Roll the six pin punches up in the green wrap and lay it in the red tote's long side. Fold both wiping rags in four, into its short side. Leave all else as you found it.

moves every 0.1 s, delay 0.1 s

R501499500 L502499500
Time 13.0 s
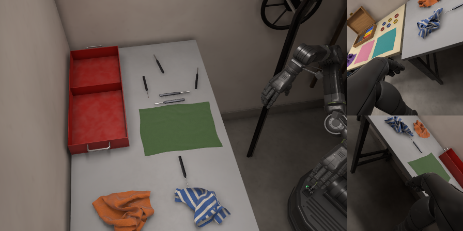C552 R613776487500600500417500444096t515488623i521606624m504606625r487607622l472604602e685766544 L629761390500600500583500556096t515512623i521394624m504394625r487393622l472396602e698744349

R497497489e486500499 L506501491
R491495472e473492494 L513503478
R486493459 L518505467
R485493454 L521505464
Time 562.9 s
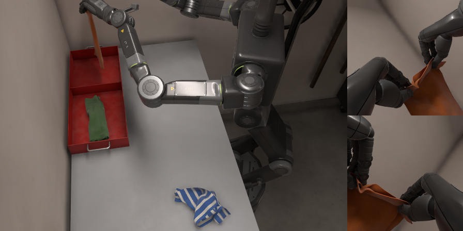C552 R411701574423564497436423498000t515540625i521551626m505549626r487547621l472548610e524734598 L414702548441564549549577459000t517460624i521447626m504453625r488453621l472451609e482716444

R501505499e497510495 L501505499e501520507
R500514499e495522491 L501514499e502541514
R500524499e494532490 L500524498e503554517
R500527499e495534491 L500527498e504554517
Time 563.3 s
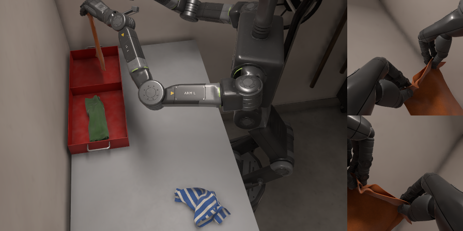C552 R411706574423564497436423498000t515540625i521551626m505549626r487547621l472548610e523741596 L414708548441564549550576459000t517460624i521447626m504453625r488453621l472451609e483729448

R501526499e495533492 L501526498e503548515
R501521499500500500500e495529493 L501521498e503541514
R502516499e494526494 L502517498e502537515
R502509499e492521494 L502510498e502532517
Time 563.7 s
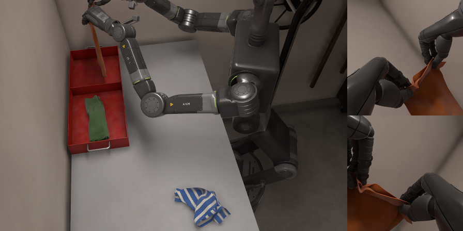C552 R411716574424565496436424498000t515540625i521551626m505549626r487547621l472548610e521754593 L414718548441564549549577459000t517460624i521447626m504453625r488453621l472451609e484747454

R502501499e494511495 L502502498e502519513
Le501506507
hold
hold
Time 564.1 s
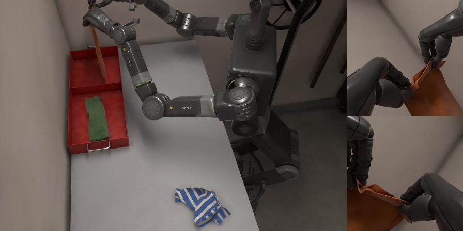C552 R411717574424564497436423498000t515540625i521551626m505549626r487547621l472548610e519757592 L414718548441564549549577459000t517460624i521447626m504453625r488453621l472451609e485752458

hold
hold
hold
hold
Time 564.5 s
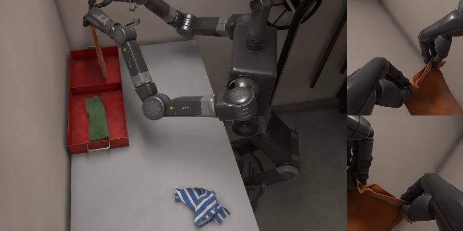C552 R411717574424564497436424498000t515540625i521551626m505549626r487547621l472548610e519757592 L414718548441564549549577459000t517460624i521447626m504453625r488453621l472451609e485752457

hold
hold
hold
hold
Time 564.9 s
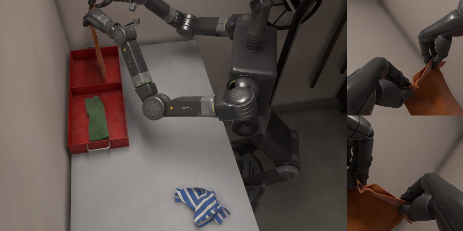C552 R411717574424564497436424498000t515540625i521551626m505549626r487547621l472548610e519757592 L414718548441564549549577459000t517460624i521447626m504453625r488453621l472451609e485752457

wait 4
R489500497500500501500 L490502496
R477502494 L478506493501499501500
R469504492501500501500 L470509491
R469503492501501502500 L469509491501498501500
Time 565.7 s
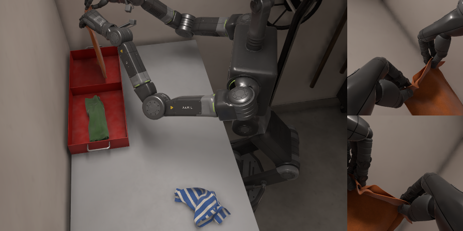C552 R403718573423564496436423497000t515540625i521551626m505549626r487547621l472548610e516754588 L407721547440564549549577460000t517460624i521447626m504453625r488453621l472451609e484751457

R470502494 L470508491
R471502494500500502500 L472508492501499502500
R471502494500500502500 L471508491501499502500
R473502494500501502500 L473508491
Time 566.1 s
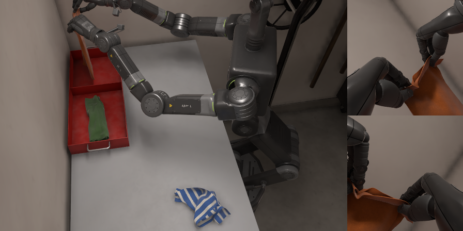C552 R390720571422562497438422497000t515540625i521551626m505549626r487547621l472548610e510748581 L394724544439562549549579462000t517460624i521447626m504453625r488453621l472451609e483747459

R483500496 L482505493500498501500
L493501495
R501497501
R503497502500500501500 L502499498500500500500
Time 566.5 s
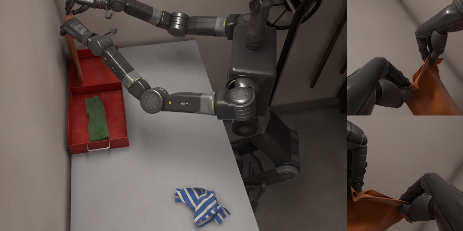C552 R385721570421562497438421498000t515540625i521551626m505549626r487547621l472548610e508745578 L389726543438561548548579462000t517460624i521447626m504453625r488453621l472451609e483744460

R502498501
hold
hold
hold
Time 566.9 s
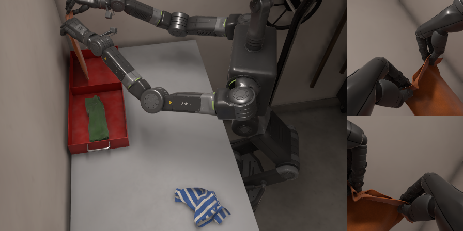C552 R385721570421561497439421498000t515540625i521551626m505549626r487547621l472548610e508745578 L389726543438561549548579462000t517460624i521447626m504453625r488453621l472451609e483744460

R502497501
hold
hold
hold
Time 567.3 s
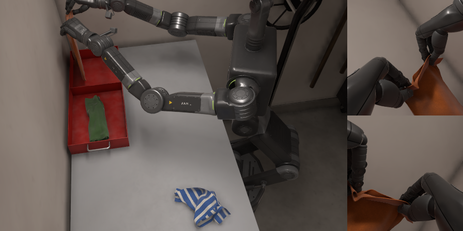C552 R386721570421561497439421498000t515540625i521551626m505549626r487547621l472548610e508745578 L389726543438561549548579462000t517460624i521447626m504453625r488453621l472451609e483744460

hold
hold
hold
hold
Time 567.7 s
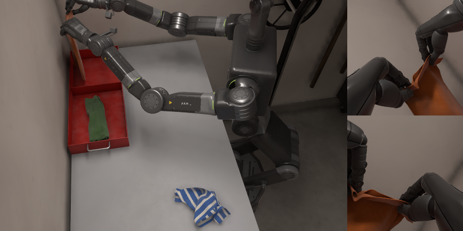C552 R385721570421561497439421498000t515540625i521551626m505549626r487547621l472548610e508745578 L389726543438561549548579462000t517460624i521447626m504453625r488453621l472451609e483744460

hold
hold
hold
hold
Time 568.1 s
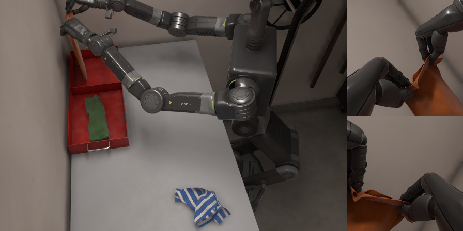C552 R385721570421561497439421498000t515540625i521551626m505549626r487547621l472548610e508745578 L389726543438561549548579462000t517460624i521447626m504453625r488453621l472451609e483744460

hold
hold
hold
hold
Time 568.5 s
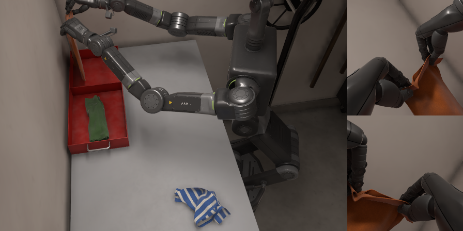C552 R385721570421561497439421498000t515540625i521551626m505549626r487547621l472548610e508745578 L389726543438561549548579462000t517460624i521447626m504453625r488453621l472451609e483744460

hold
hold
hold
hold
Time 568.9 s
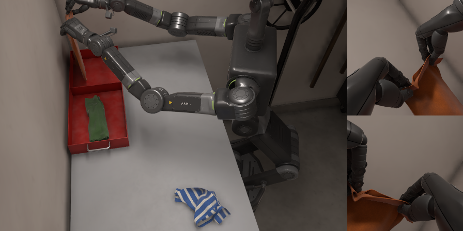C552 R385721570421561497439421498000t515540625i521551626m505549626r487547621l472548610e508745578 L389726543438561549548579462000t517460624i521447626m504453625r488453621l472451609e483744460

R502499501 L501500497
R502503501 L499505497
R503509501 L497511497
R505512501 L498515497
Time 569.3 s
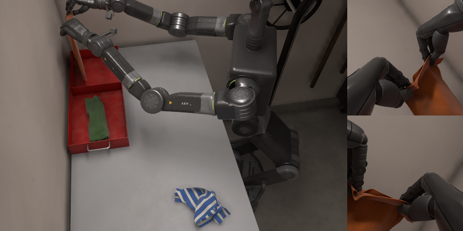C552 R386723570421561497439421498000t515540625i521551626m505549626r487547621l472548610e509746578 L389728543438561549548579462000t517460624i521447626m504453625r488453621l472451609e483745460

R507513502 L500515498499500499500
R509512502500500499500 L504514498
R511511503 L507513498499500499500
R513511503500500498500 L511514499499499499500
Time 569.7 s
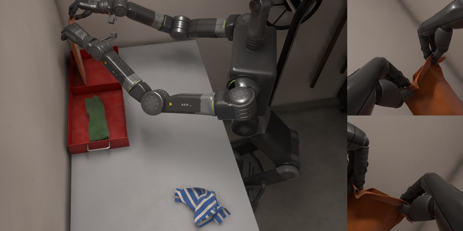C552 R388729570422562497438422498000t515540625i521551626m505549626r487547621l472548610e511752580 L389734544439562549549578462000t517460624i521447626m504453625r488453621l472451609e484749459

R515512503 L514514499498499498500
R516512504501500498500 L516515500
R517513504501500498500 L517514500498500498500
R518513504500500497500 L519516500498500498500
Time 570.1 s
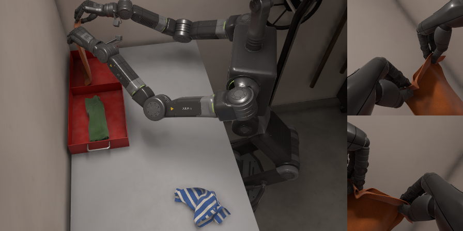C552 R394735571424564497436423497000t515540625i521551626m505549626r487547621l472548610e515759583 L395740544440564547551577460000t517460624i521447626m504453625r488453621l472451609e486756458

R520514504500500497500 L521516500498500498500
R522515504500500497500 L523518501498500497500
R523517505500501496500 L524519501497499496500
R523517505500501496500 L525520502497499496500
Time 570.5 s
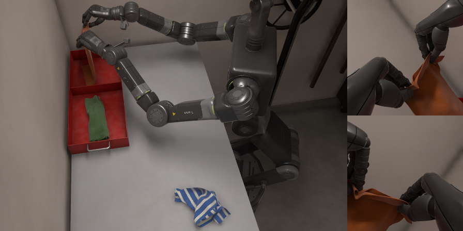C552 R402742572427568497432426497000t515540625i521551626m505549626r487547621l472548610e521766586 L404747546442568545553574458000t517460624i521447626m504453625r488453621l472451609e490764457

R524518505501500496500 L526520502497500496500e508517496
R524518505501500496500 L525520502497500496500e508515495
R524518505500500495500 L525520501497500496500
R523518505500500495500 L525521501497500496500
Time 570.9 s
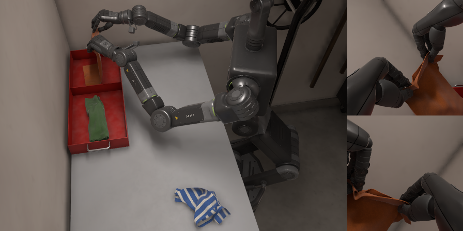C552 R411750573430572498428430497000t515540625i522551626m505549626r487547621l472548610e527773590 L414755547446572543557569456000t517460624i521447626m504453625r488453621l472451609e493771456

R523519505500500495500 L525522501496500496500
R523520505501500496500 L524522502496499496500
R523519505501500496500 L523522502497499497500
R523519505501500496500 L524522501497500497500
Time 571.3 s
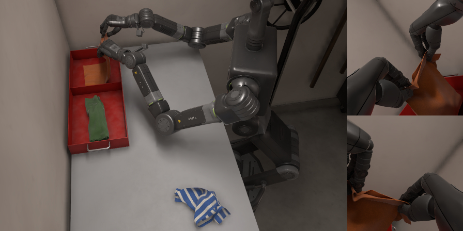C552 R420759575435576498424435497000t515540625i522551626m505549626r487547621l472548610e535778594 L424764549449576540560565454000t517460624i521447626m504453625r488453621l472451609e498778456

R522518504500500496500 L523521501497500496500
R515511503500500497500 L515513499
L506506498
L501501497
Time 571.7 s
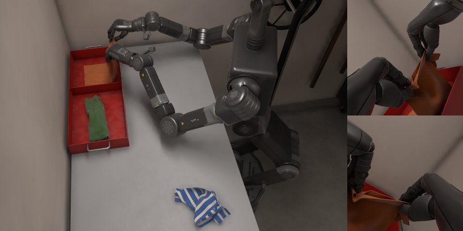C552 R426764575438578497422438497000t515540625i522551626m505549626r487547621l472548610e540781596 L430769549451578538562562452000t517460624i521447626m504453625r488453621l472451609e501782456

hold
hold
hold
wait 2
R493503500501501499500 L493504496499500499500
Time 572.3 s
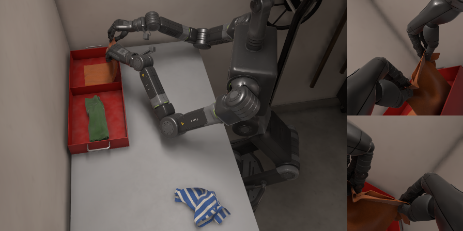C552 R426765575438579497421438497000t515540625i522551626m505549626r487547621l472548610e540781596 L430769549451578538562562452000t517460624i521447626m504453625r488453621l472451609e501782456

R484508499501501498500 L486509495498500498500
R479512497 L482512493
R479511497500500498500 L482512493498500498500
R481512497500500497500 L483512494498500498500
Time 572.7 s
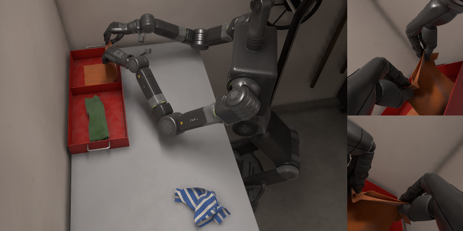C552 R419770574441580498420441497000t515540625i522551626m505549626r487547621l472548610e535780592 L424774549453580537563560451000t517460624i521447626m504453625r488453621l472451609e499780456

R482512498501500497500 L484511495497501497500
R483514498501500497500 L486512495497501497500
R483514498 L486511494498501497500
R482515498500501497500 L486513494498501498500
